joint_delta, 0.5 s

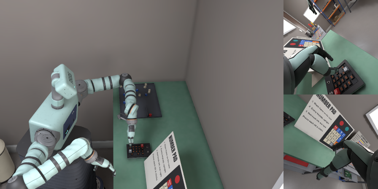R joints 78 104 -42 136 -119 89 -147, 420 -283 224, 0 0 -100, 100 0 0, 81, tips 13 -10 103, 18 89 104, 3 90 105. L joints 90 56 -71 110 106 -57 16, 476 19 109, 2 -5 -100, -29 95 -6, 15, tips 12 -20 104, 13 -58 105, 6 -37 59. Torso joints 200. Camera 722 -985 1331, -14 76 -63, 98 21 3

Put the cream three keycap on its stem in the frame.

R500500500500499500500500t500500500 L498504502500488507505501t500501500m500500503
